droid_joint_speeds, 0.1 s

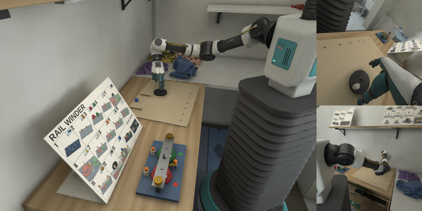R joints 27 54 69 87 -102 -87, 409 -510 76, 0 1 -100, 22 98 1, 96, tips 15 -12 123, 24 106 124, 7 106 126, -10 41 66, -22 39 59. Torso joints 345. Base. Camera 812 557 642, -29 -79 -54, -94 34 0

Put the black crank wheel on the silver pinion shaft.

[-0.01, -0.14, -0.13, -0.16, 0.07, -0.13, 0.00, -0.001, 0.029, 0.010, 0.000, -0.032, 0.007, 0.000, -0.032, -0.010, 0.000, 0.000, 0.000, 0.000, 0.000, 0.000, 0.000, 0.000, 0.000, 0.00]
